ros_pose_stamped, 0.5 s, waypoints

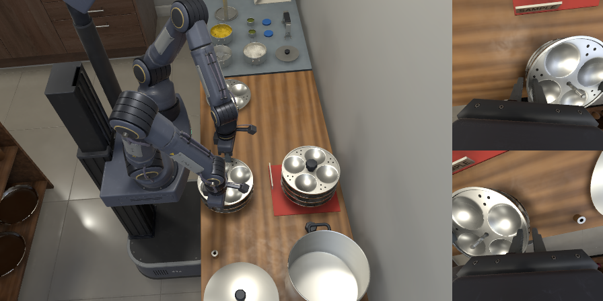R 285 -284 101, 1 6 -100, -19 -98 -6, 19. L 320 -97 101, -1 -6 -100, -19 -98 6, 19. Base. Camera 364 -916 1276, -4 58 -81, 100 -4 -7
right_pose: {position: {x: 0.2849, y: -0.2839, z: 0.1006}, orientation: {x: -0.995, y: 0.095, z: -0.004, w: 0.031}}
right_gripper: {position: 0.0187}
left_pose: {position: {x: 0.3204, y: -0.0975, z: 0.1012}, orientation: {x: 0.995, y: -0.098, z: -0.001, w: 0.030}}
left_gripper: {position: 0.0188}
base: {forward: 0.0000, left: 0.0000, turn_left: 0.000}

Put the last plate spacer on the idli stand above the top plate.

right_pose: {position: {x: 0.2728, y: -0.3334, z: 0.1106}, orientation: {x: -0.996, y: -0.013, z: 0.086, w: 0.019}}
right_gripper: {position: 0.0417}
left_pose: {position: {x: 0.3124, y: -0.0471, z: 0.1312}, orientation: {x: 0.998, y: -0.054, z: 0.000, w: 0.029}}
left_gripper: {position: 0.0203}
base: {forward: -0.0001, left: 0.0003, turn_left: 0.000}
